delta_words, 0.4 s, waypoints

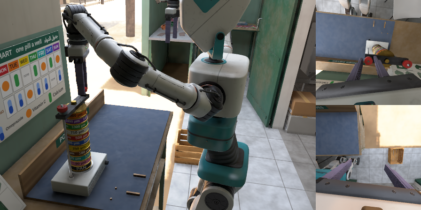R 86 317 1553, 0 100 0, 33 0 94, 128. L -262 379 918, 0 100 0, 7 0 -100, 42. Base. Camera 1596, 1 43 90, 100 -3 0

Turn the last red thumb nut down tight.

R right 0 L right 0 ccw 53
